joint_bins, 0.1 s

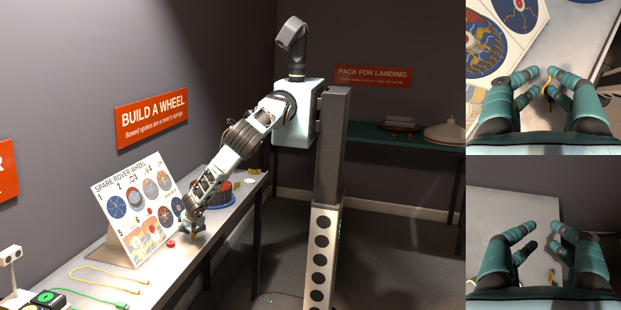R joints 19 82 -50 131 18 -61 154, 455 -337 167, 65 -17 -74, 0 -97 23, 20, tips 19 -18 131, 19 18 131, -19 18 131, -19 -18 131. L joints 9 88 -63 101 157 -25 -25, 342 339 42, 34 -59 -74, -87 -50 0, 11, tips 18 14 131, 19 -14 131, -19 -13 131, -19 13 131. Torso joints 795. Base. Camera -266 1591 762, 32 -90 -30, -94 -34 2

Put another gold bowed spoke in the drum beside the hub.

128 128 128 128 128 128 128 45 128 128 128 128 128 128 128 128 128 128 128 128 128 128 128 128 128 128 128 9 128 127 128 128 129 128 128 129 128 128 127 128 128 128 128 128
